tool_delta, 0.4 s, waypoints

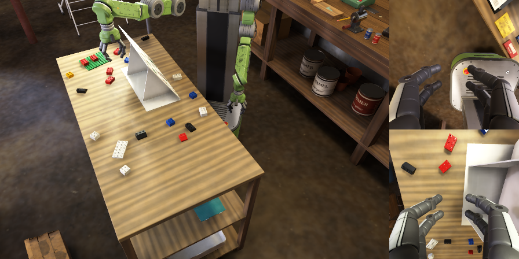R -418 858 1319, -1 100 1, 86 1 50, 44, tips 18 -30 147, 18 30 146, -18 30 147, -18 -30 147. L 247 1361 1440, 0 100 0, -97 0 26, 49, tips 18 33 146, 18 -33 146, -18 -33 146, -18 33 146. Base. Camera 1865, -1 73 68, 100 2 0

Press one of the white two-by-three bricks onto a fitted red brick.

R366521438500500509500t500500500i500499501m500500500r500500500 L500500500500500500501t500500500i500499500m500499500r500501500 B500500500
